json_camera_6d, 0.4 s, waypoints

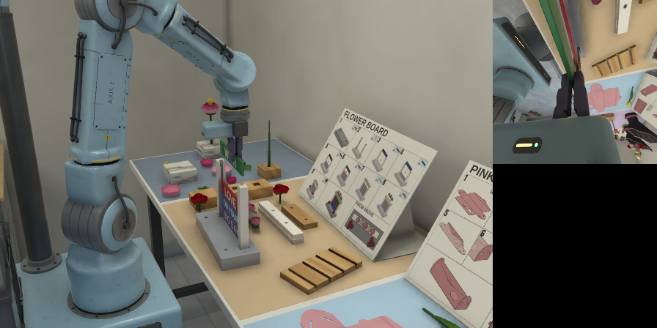R -24 -20 1206, 2 93 36, 94 -13 30, 5. Base. Camera 663, -1 -93 -36
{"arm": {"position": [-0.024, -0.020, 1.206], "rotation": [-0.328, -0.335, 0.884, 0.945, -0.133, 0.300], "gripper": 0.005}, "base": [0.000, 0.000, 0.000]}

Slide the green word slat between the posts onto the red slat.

{"arm": {"position": [-0.026, -0.012, 1.210], "rotation": [-0.326, -0.339, 0.882, 0.945, -0.130, 0.299], "gripper": 0.000}, "base": [0.000, 0.000, 0.000]}
